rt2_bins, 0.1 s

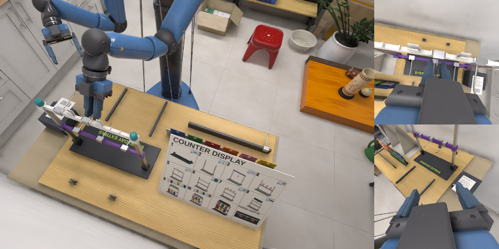R 416 -313 1112, 65 51 -56, 61 -79 0, 94. L 686 -75 1170, 57 -10 -82, -18 -98 0, 20. Base. Camera 985 257 1763, -48 -4 -88, -18 98 5

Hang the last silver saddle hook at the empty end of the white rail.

0 128 128 128 128 128 128 1 126 128 130 128 128 128 202 128 128 128
